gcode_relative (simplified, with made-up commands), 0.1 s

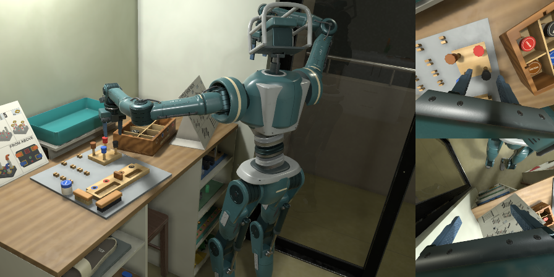R 329 -172 472, 0 1 -100, -34 94 1, 110. L 458 530 133, 7 0 -100, -6 -100 0, 55. Base. Camera -1042 1043 869, 74 -51 -43, -54 -84 7

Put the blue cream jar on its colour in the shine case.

T2 G91 G1 X-14.2 Y18.2 Z-0.1 A0.1 B-0.5 C2.6 S55.0
